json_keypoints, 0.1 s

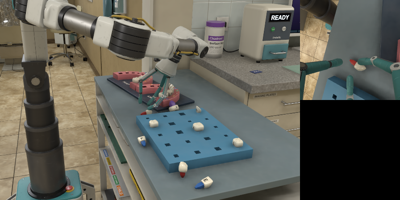R 414 -229 52, -44 11 -89, 86 -22 -46, 37, tips 0 -25 199, 22 13 199, -22 13 199. Base. Camera 66 -1328 527, 29 88 -37, 95 -31 2
{"arm": {"points": [466.7, -242.8, 158.5, 388.9, -223.1, 64.8, 438.4, -235.8, 38.6], "thumb": [0.0, -24.7, 199.2], "index": [22.1, 12.8, 199.4], "middle": [-21.7, 12.5, 199.3]}, "base": [0.0, 0.0, 0.000]}

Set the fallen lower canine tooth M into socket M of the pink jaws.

{"arm": {"points": [472.1, -235.4, 127.6, 392.8, -222.4, 34.0, 443.2, -230.8, 7.7], "thumb": [0.0, -24.7, 199.3], "index": [21.7, 13.4, 199.6], "middle": [-21.2, 12.4, 199.5]}, "base": [0.0, 0.1, 0.000]}
